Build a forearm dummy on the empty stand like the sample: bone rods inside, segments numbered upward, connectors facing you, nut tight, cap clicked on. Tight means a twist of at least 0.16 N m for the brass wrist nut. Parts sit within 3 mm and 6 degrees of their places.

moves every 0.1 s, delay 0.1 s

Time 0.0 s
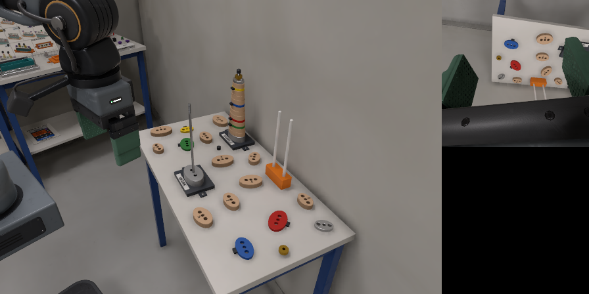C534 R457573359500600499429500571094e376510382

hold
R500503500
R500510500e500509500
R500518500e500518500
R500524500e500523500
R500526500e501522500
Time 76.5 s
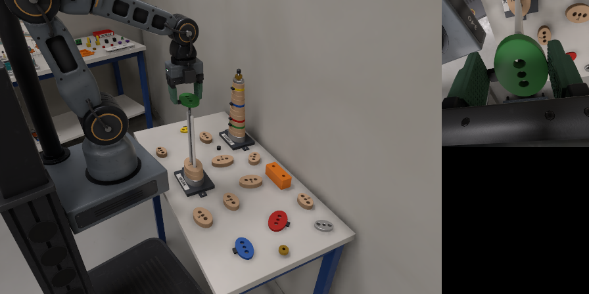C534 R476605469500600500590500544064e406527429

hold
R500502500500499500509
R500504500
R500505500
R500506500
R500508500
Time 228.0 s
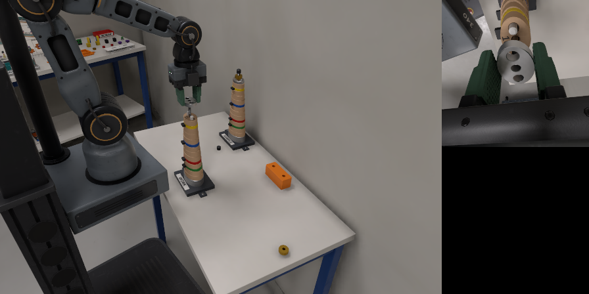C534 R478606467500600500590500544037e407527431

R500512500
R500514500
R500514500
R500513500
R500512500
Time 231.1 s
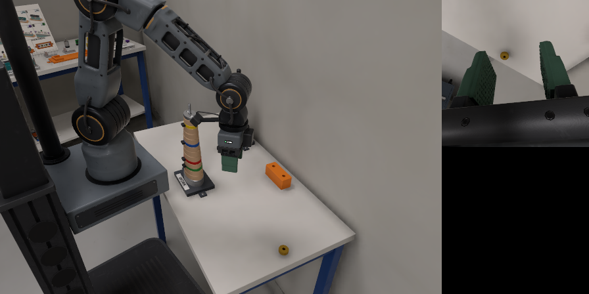C534 R511627416499600500521500598050e444528433

R538540478500480499500
R536541476499480499500
R535542475499481499500
R533542474500482499500
R531542474500483499500
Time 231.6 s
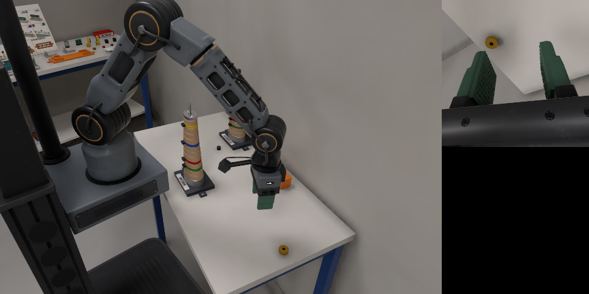C534 R530648404499600500486500599050e469542424

R527543475500484499500
R522543478499485499500
R515538484499489499500
R508529491499493499500
R502516497500496500500
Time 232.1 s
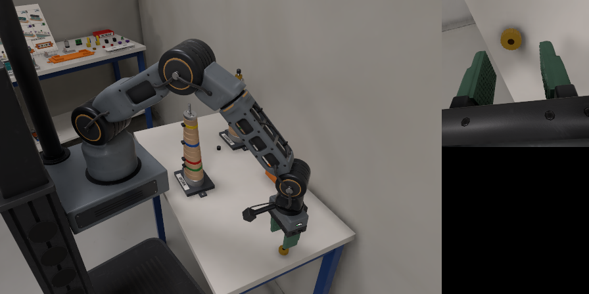C534 R543670392500600500460500591050e485561415

hold
R500501500
hold
R500502500
R500506501
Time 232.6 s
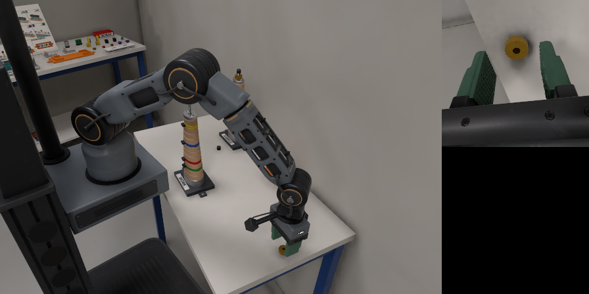C534 R543674392500600500456500590050e486564414

R501511501
R501513501
R500513501
R500511500
R500508500
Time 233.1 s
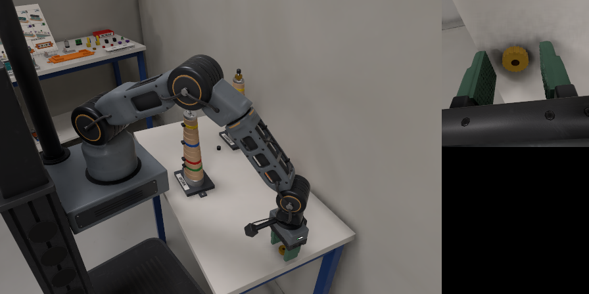C534 R543679392499600500456500590050e488567413

R500505500
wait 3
R500500500500500500460
R500500500500500500460
R500500500500500500460
hold
hold
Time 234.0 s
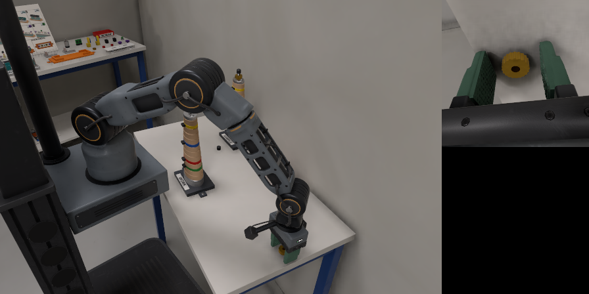C534 R543681392500600500456500590050e489569413

R500500500500500500460
R500500500500500500466
hold
hold
hold
R500494500
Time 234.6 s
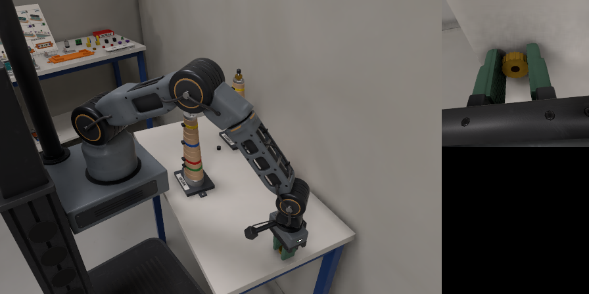C534 R543681392500600500456500590026e489569413

R500483500
R496472505500496500500
R489466513500492500500
R485465518500489500500
R484468518500489500500
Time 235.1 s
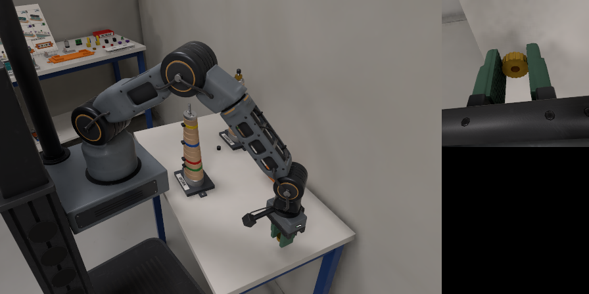C534 R541669395500600500450500587026e485561415

R488478513500491500500
R494490507
hold
hold
hold
R494489507500495500500
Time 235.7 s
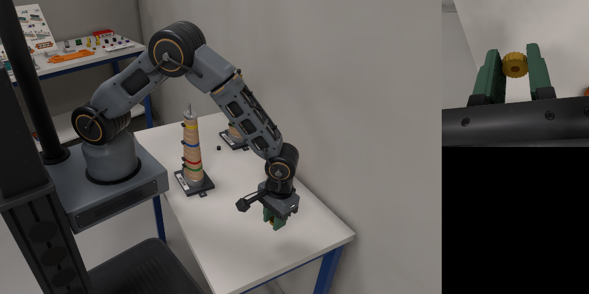C534 R537661400500600500441500581026e479552419

R487476515500490500500
R481466522500486500500
R478463525500483501500
R477461526500482501500
R476461527500482500500
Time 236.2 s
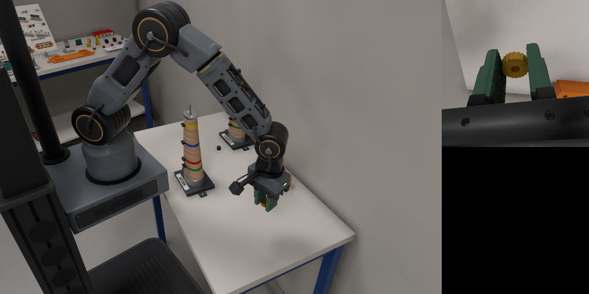C534 R530649408500600500427501569026e469541425

R477463527501482500500
R477463527501481501500
R477464526500481501500
R477465526500481500500
R477465527500481500500
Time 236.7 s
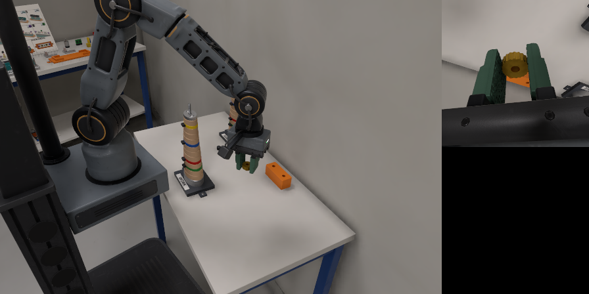C534 R518630422500600500409500541026e450529434

R476465527500481501500
R476466528500481501500
R476467528501481501500
R474467530501481500500
R472468531501482500500
